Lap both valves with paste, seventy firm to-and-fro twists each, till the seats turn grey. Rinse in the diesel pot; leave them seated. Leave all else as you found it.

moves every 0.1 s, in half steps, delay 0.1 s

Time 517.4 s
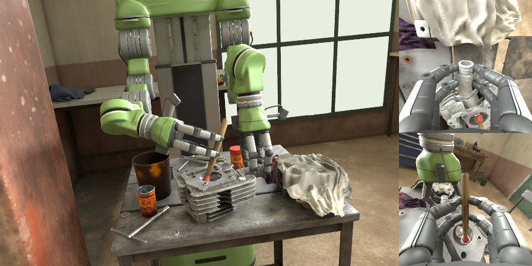C517 R504557414593529477487469406007t518488646i518511646m482511646r482488645e440546505 L529577422504598482511482402023t518520646i518481646m482480646r482520646e530541506

R498502498513468508500
R498504502504492503500
R499504506492520497500
R499506508487534494500
R499506508485536492500
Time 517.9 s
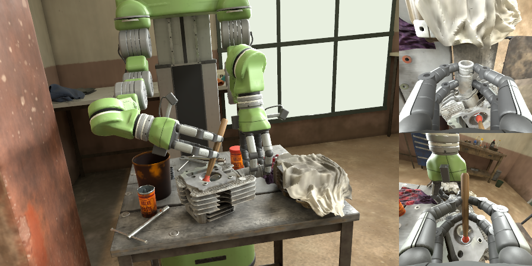C517 R504557413594533491500474404007t518488646i518511646m482511646r482488645e440539497 L529577422504598482511482402023t518520646i518482646m482480646r482520646e530541506

R501506508485536492500
R501506506485536492500
R501506506485538492500 Li499516494m499516494r499484494
R501506506485538492500 Li499516494m499516494r499484494
R501506506485536492500 Li499516494m499516494r499483494
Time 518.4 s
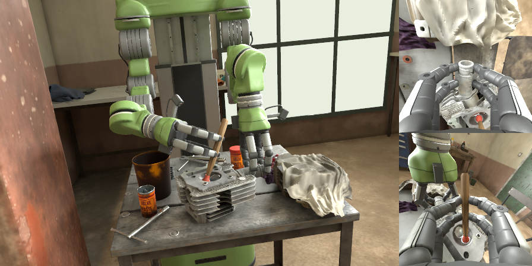C517 R504557414587522456466462414007t518488646i518511646m482511646r482488645e441553517 L529577422504598482511482402023t518520646i518481646m482480646r482520646e530541506

R503506506485536492500 Li499516494m499516494r499483494
R503506505485538492500 Li499516494m499516494r499483494
R501506504485538492500 Li499516494m499516494r499483494
R501506504485538492500 Li499516494m499516494r499483494
R501506504485532492500 Li499516494m499516494r499483494
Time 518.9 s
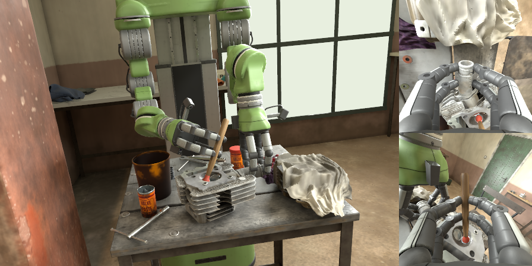C517 R504557414569508428438456436007t518488646i518511646m482511646r482488645e442561534 L529577422504598482511482402023t518520646i518481646m482480646r482520646e530541506

R500504502496508497500 Li499516494m499516494r499483494
R496502499507480505500e497490479 Li499516494m499516494r499483494e500502498
R494502497513468508500 Li499516494m499516494r499483494
R494502497515464508500 Li499516494m499516494r499483494
R494502497515464510500 Li499516494m499516494r499483494
